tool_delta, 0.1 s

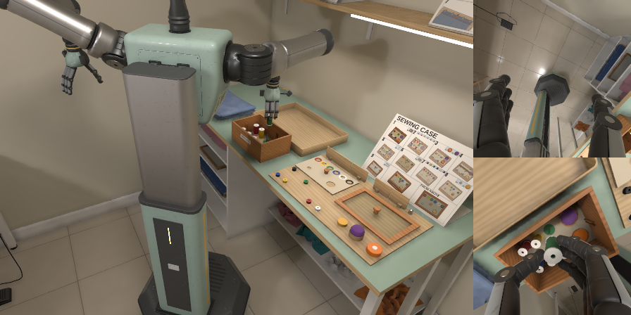R 181 743 1476, 0 100 -3, 3 -3 -100, 24, tips 0 -20 145, 23 16 146, 0 21 147, -23 16 146. L -641 548 1341, 0 100 0, 65 -1 76, 126, tips 0 76 145, 23 -74 147, 0 -74 147, -23 -74 147. Base. Camera 917, 1 56 83, 100 -2 0

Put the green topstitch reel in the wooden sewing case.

R495492505501500500485t500503499i500501500m500496499r500501500 L500500500 B500500500
